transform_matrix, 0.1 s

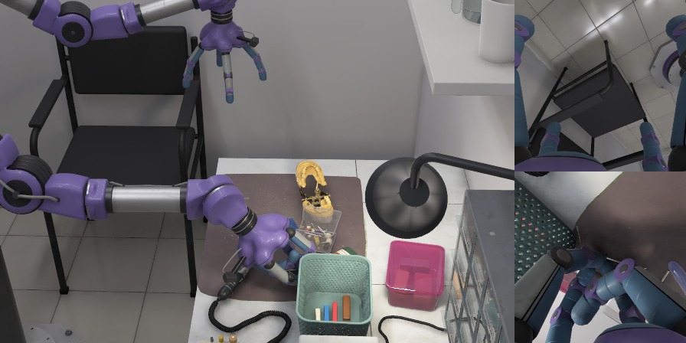R 810 -470 17, 63 -14 -77, 21 98 -1, 0, tips 0 -7 175, -26 0 113, 0 12 179, -22 0 179. L 736 258 130, 0 0 -100, 0 -100 0, 195, tips 0 110 179, 110 0 179, 0 -110 179, -110 0 179. Camera 533 -1718 1186, 12 81 -57, 99 -16 -2
right matrix: -0.750 0.207 0.628 0.810 0.152 0.978 -0.141 -0.470 -0.644 -0.011 -0.765 0.017; gripper: 0.000; thumb: 0.000 -0.007 0.175; index: -0.026 0.000 0.113; middle: 0.000 0.012 0.179; ring: -0.022 0.000 0.179
left matrix: 1.000 0.000 0.001 0.736 0.000 -1.000 0.000 0.258 0.001 0.000 -1.000 0.130; gripper: 0.195; thumb: 0.000 0.110 0.179; index: 0.110 0.000 0.179; middle: 0.000 -0.110 0.179; ring: -0.110 0.000 0.179

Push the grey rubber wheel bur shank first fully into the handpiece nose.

right matrix: -0.761 0.104 0.641 0.804 0.078 0.995 -0.068 -0.469 -0.645 -0.002 -0.764 0.017; thumb: 0.000 -0.008 0.175; ring: -0.022 -0.001 0.179
